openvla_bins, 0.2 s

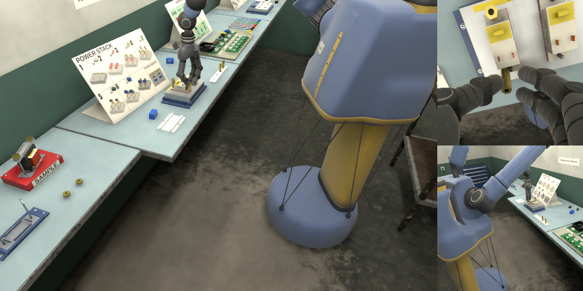R -134 -303 1394, -2 78 63, 62 -48 62, 16, tips 0 -20 176, 15 19 178, -15 19 178. Base. Camera 1579, 3 -77 -63

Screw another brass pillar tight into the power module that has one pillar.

129 127 129 129 69 80 29 128 128 128 128 128 128 128 128 128 128 128 128
